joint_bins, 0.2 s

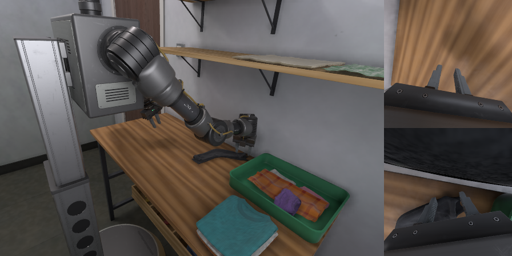R joints 40 6 -4 49 -42 -69 18, 678 -225 26, 25 12 -96, 42 -91 0, 54. L joints 19 35 -68 131 50 -102 -54, 389 201 101, 36 1 -93, -91 -22 -36, 30. Torso joints 849. Base. Camera -161 -775 585, 59 70 -41, 78 -63 5

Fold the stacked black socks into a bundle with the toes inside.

121 133 138 139 121 123 133 126 128 128 129 127 129 128 127 70 128 128 128 135
